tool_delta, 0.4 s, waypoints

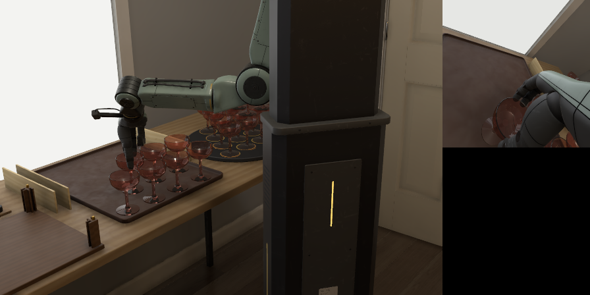R -291 617 1575, 0 100 0, -16 0 99, 81, tips 20 6 149, 31 107 150, 8 106 150, -13 48 80. Camera 1509, -1 35 94, 100 3 0

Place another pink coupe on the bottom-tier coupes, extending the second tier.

R500499503500500500481t500512500i499494500m500493499r500500496
